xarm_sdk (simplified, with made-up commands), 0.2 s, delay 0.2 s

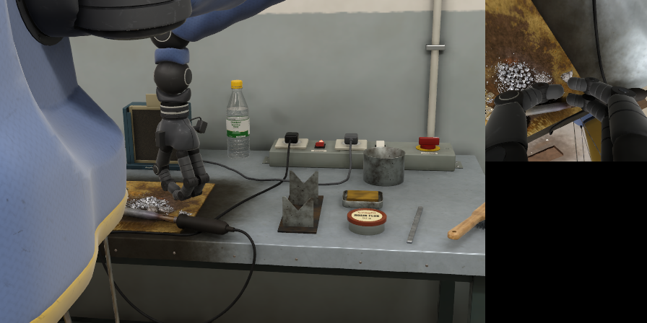R 674 -108 50, 0 0 -100, -60 -80 0, 4, tips 0 -15 159, 15 12 160, -15 11 160. Camera -696 -507 555, 94 18 -29, 18 -98 -3
arm.set_servo_cartesian([674.1, -108.3, 49.8, 180.0, -0.1, -37.0])
arm.set_gripper_position(24)
arm.move_thumb(0.0, -15.3, 158.8)
arm.move_index(15.2, 11.5, 159.9)
arm.move_middle(-15.2, 11.4, 159.8)

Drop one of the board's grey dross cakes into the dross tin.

arm.set_servo_cartesian([674.0, -108.2, 49.6, 180.0, -0.1, -37.0])
arm.set_gripper_position(181)
arm.move_thumb(0.0, -28.0, 158.6)
arm.move_index(15.2, 26.5, 160.0)
arm.move_middle(-15.2, 26.4, 159.9)
